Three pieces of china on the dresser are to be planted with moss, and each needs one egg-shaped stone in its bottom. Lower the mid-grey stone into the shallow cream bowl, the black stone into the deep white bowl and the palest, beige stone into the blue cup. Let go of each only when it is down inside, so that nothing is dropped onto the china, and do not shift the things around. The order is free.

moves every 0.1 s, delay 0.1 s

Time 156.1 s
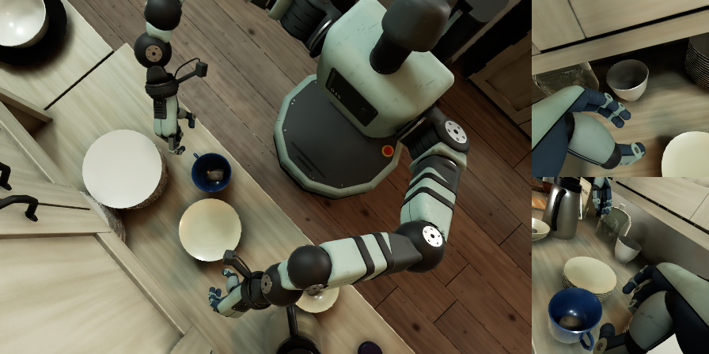C583 R455719299536589472471483406028t513511591i513568591m505536562r492534556e457699401 L473711224463586536545483587031t512482605i520439605m506440605r492466555e564683242

hold
hold
hold
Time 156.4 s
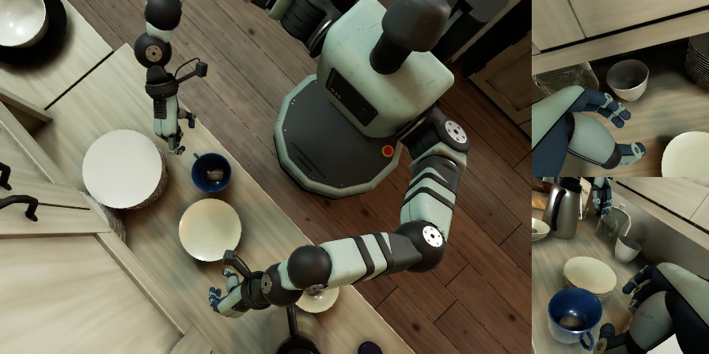C583 R455719299536589472471483406028t513511591i513568591m505536562r492534556e457699401 L473711224463586536545483587031t512482605i520439605m506440605r492466555e564683242

done
